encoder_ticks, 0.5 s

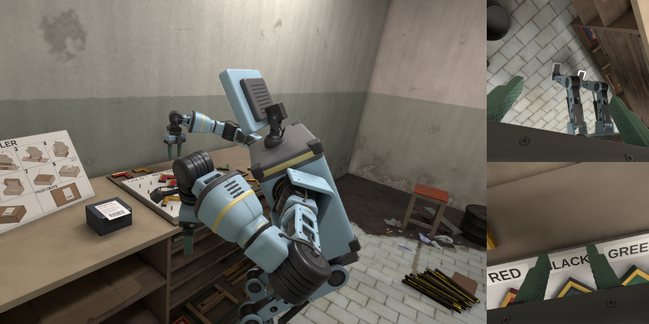R joints 124 54 -81 70 -92 101 58, 589 -451 953, 0 0 -100, -67 -74 0, 47. L joints 132 84 -72 118 -62 105 -138, 370 382 1043, 1 -26 -97, 0 -97 26, 110. Torso joints 354. Base. Camera 292 1035 1486, -5 -94 -34, -99 2 11
3460,2665,1121,2847,1000,3201,2706,47,3549,3003,1231,3388,1339,3244,475,110,354,0,0,2048

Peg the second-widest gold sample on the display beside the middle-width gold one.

3459,2670,1122,2850,1001,3200,2704,47,3551,3003,1232,3393,1341,3245,481,110,354,62,70,2049
